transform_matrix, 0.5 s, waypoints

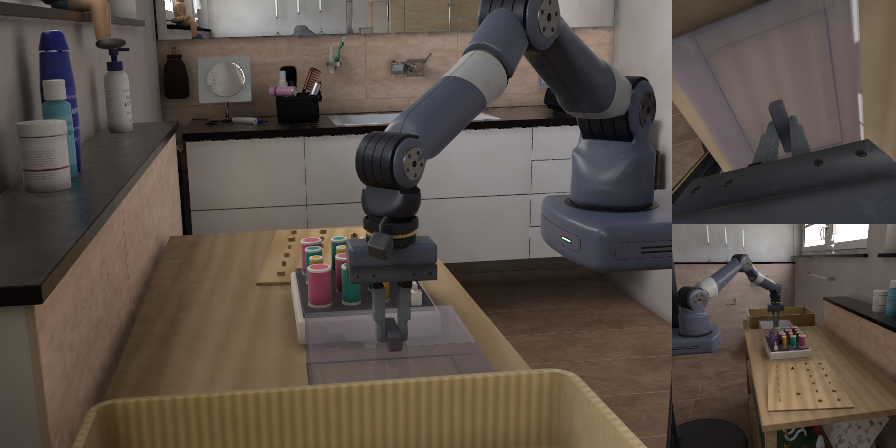R 536 405 875, 1 0 -100, 100 -2 1, 18. Base. Camera 700 1390 1256, -9 -97 -23, -99 10 -3
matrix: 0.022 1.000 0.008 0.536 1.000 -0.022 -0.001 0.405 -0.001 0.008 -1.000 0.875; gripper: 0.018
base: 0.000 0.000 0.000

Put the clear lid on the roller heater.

matrix: 0.022 1.000 0.008 0.536 1.000 -0.022 -0.001 0.388 -0.001 0.008 -1.000 0.952; gripper: 0.000
